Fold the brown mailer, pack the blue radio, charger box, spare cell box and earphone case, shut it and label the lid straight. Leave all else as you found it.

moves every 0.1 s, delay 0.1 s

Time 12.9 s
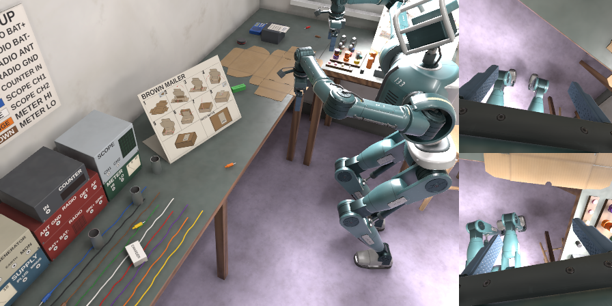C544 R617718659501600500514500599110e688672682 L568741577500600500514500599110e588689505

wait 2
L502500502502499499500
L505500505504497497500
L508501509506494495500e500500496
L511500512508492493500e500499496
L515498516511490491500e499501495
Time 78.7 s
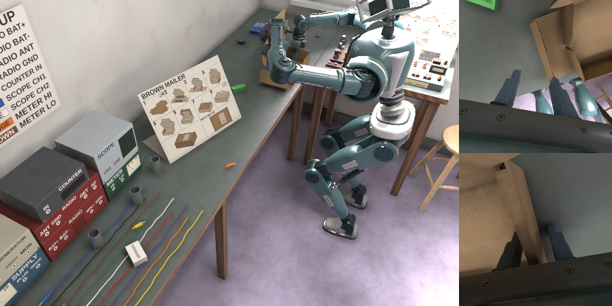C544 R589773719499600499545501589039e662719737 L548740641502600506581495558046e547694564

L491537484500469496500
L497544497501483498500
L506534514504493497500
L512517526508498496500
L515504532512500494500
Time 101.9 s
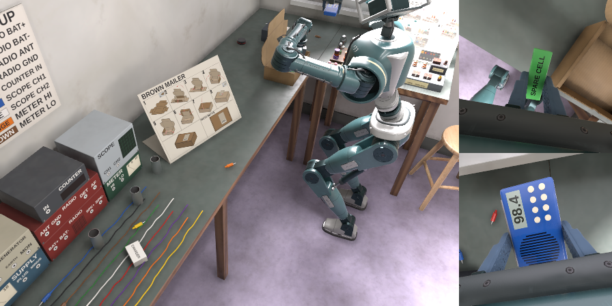C544 R646735795513594532593500463075e698703735 L568740644483598503515500599023e549685573

L513511545500517500500
L513511544500520500500
L513511543501519500500
L512510541501514500500e514506534
L508506526501508500500
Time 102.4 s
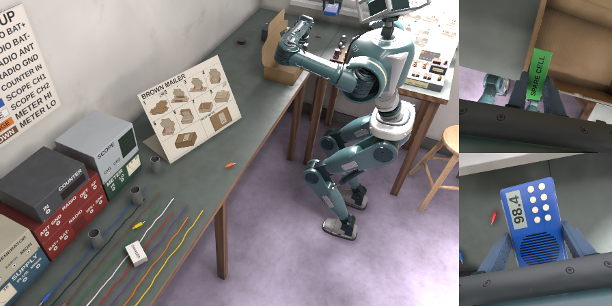C544 R647735795513594532593500463075e699703735 L574745664485599507542500591023e554689590

hold
hold
L499500500
hold
L498500501
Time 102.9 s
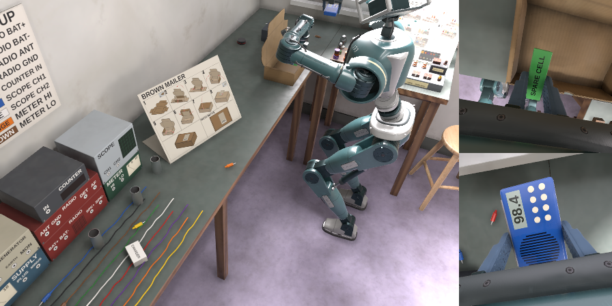C544 R647735795513594532593500463075e699703735 L575746669485598508546500589023e556689595

L487504505
L475508511500499500500
L469511515
L470512515
L475518512
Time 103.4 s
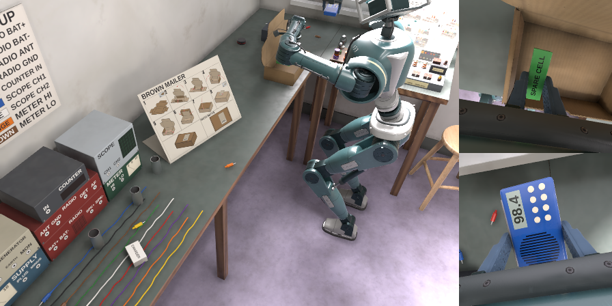C544 R647735795513594532593500463075e699703735 L565750674485599508545500589023e556692596

L480524509
L488531505e501513505
L495532502
L499527501
L500519500
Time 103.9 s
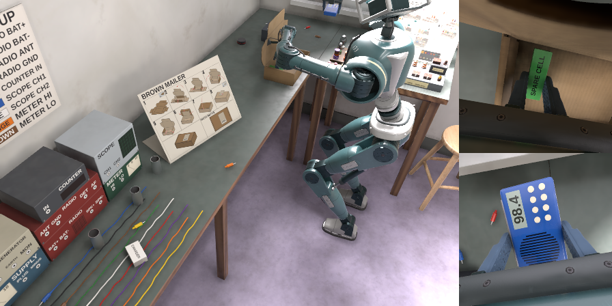C544 R647735795513594532593500463075e699703735 L558764677485599508546500589023e557699599

L500515500
L501514500
L501509500
hold
hold
L500502500500500500510
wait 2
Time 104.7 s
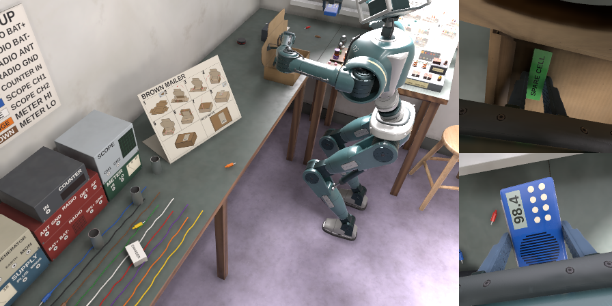C544 R647735795513594532593500463075e699703735 L558770677485599508545500589023e557704599

hold
hold
hold
R498499496 L501498500
R487502480 L500490500
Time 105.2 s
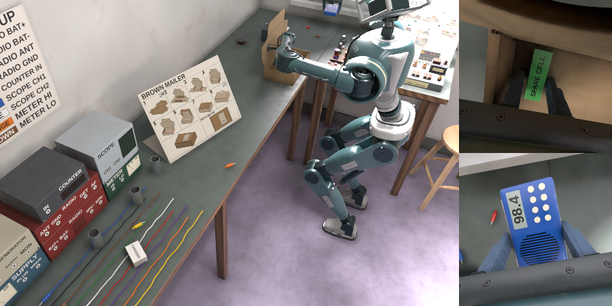C544 R647735795513594532593500462075e699703735 L558771677485599508545500589033e557704599

R476504462500498500500 L501480499
R470505452498491499500 L505468496
R468505451496483499500 L511460494
R467506451495477500500 L514455492e499473493
R467506450496473500500 L513458489e499474492
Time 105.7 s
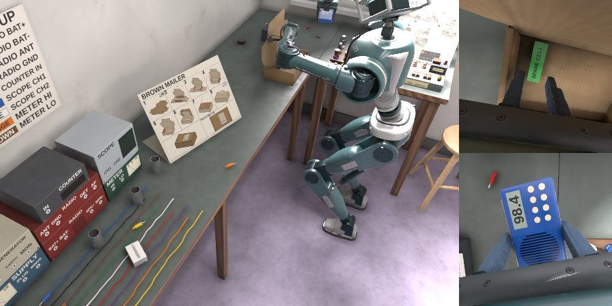C544 R633738774508595531598498478075e698703735 L561756675485598508546500589033e556698598

R467505450496469500500 L507471474e492481479
R466505450496467501500 L500485458e485489464
R466505450497465501500 L496493449
R467505450499465501500 L496493448
R466506450501465502500 L496493448
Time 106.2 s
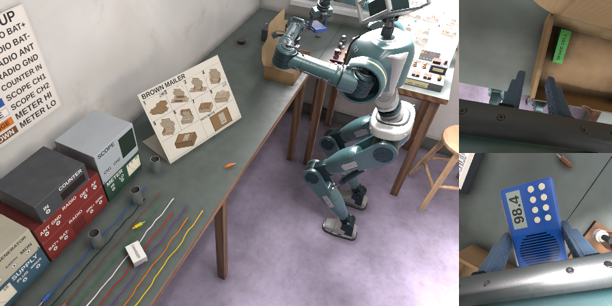C544 R616741748491596525593500536075e695704735 L563745657485598508545500589033e551689584

R466505450501466503500e482500504 L496493447
R467505450502468503500e478499504 L496494447
R467505451503471503500e472501503 L496494447
R467505451503475503500e468503503 L496494448499500500500
R468505451503480502500e460502501 L497493451
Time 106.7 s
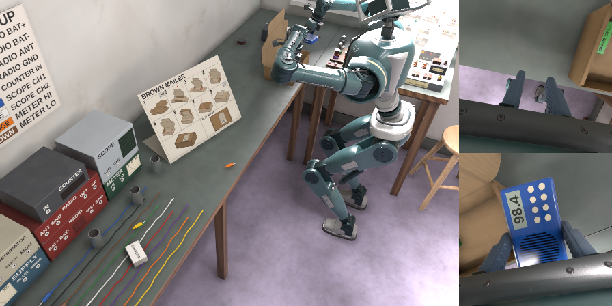C544 R597745719473595517555501583075e681705738 L561740627484598509546500589033e548688551

R469505451502488502500 L498496469
R471505454501495501500 L499500488
R482503471
hold
R500499500
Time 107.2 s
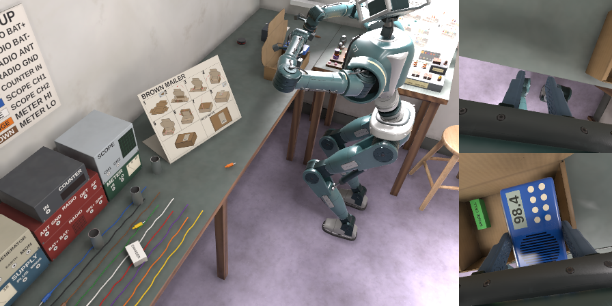C544 R586747701470594516546499589075e663706736 L561740619485598508545500589033e549688543

hold
hold
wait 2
R499499501
hold
hold
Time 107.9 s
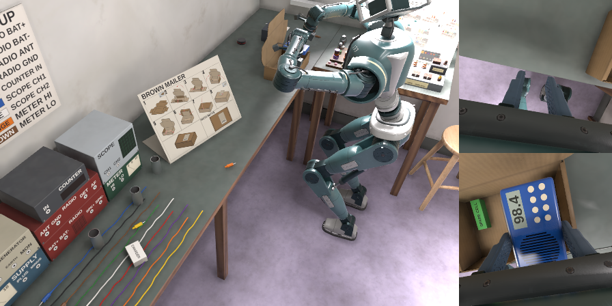C544 R586747701470594516546500589075e663706736 L561740619485598508545500589033e549688543

hold
R493510504500499500500
R485522507
R486530507
R491531504
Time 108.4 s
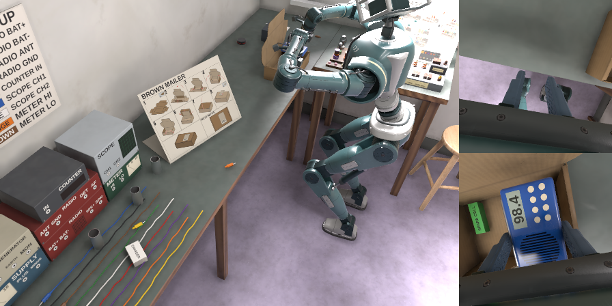C544 R582753703470594515545500589075e661710736 L561740619485598508545500589033e549689543

R496530502
R498529501
R500523500e502505500
R500517500e501503500
R500513500
